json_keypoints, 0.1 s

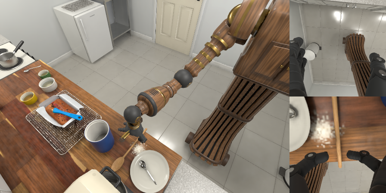R 642 -422 64, 0 0 -100, 0 -100 0, 32, tips 0 -26 129, 23 102 130, 0 24 131, -23 101 130. L 435 370 398, 0 0 -100, 0 -100 0, 126, tips 0 76 145, 23 -74 147, 0 -74 147, -23 -74 147. Camera 875 -170 835, -50 -39 -78, -60 80 -2
{"right": {"points": [641.3, -422.0, 183.6, 641.6, -395.6, 63.7, 641.5, -447.6, 63.5], "thumb": [0.0, -25.8, 128.8], "index": [23.0, 101.6, 130.2], "middle": [0.0, 23.9, 130.6], "ring": [-23.0, 101.4, 130.3]}, "left": {"points": [434.9, 369.7, 518.1, 435.0, 296.7, 398.0, 435.0, 442.8, 398.1], "thumb": [0.0, 75.8, 144.9], "index": [23.0, -74.1, 146.5], "middle": [0.0, -74.1, 146.5], "ring": [-23.0, -74.1, 146.5]}}

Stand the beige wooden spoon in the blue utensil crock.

{"right": {"points": [641.5, -421.9, 171.1, 641.9, -401.8, 51.2, 641.8, -441.4, 51.1], "thumb": [0.0, -19.8, 126.8], "index": [23.0, 100.6, 131.2], "middle": [0.0, 13.9, 126.6], "ring": [-23.0, 100.4, 131.3]}, "left": {"points": [435.5, 369.9, 517.8, 435.5, 296.9, 397.8, 435.5, 443.0, 397.8]}}
